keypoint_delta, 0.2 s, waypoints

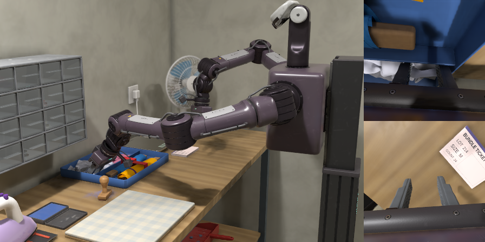R 70 480 1704, -7 98 -16, -41 12 91, 43. L -338 566 1480, -55 79 28, -45 0 -89, 39. Base. Camera 1405, 0 24 97, 100 1 0

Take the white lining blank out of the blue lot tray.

R500500500 L500502499503500507496500494 B500500500
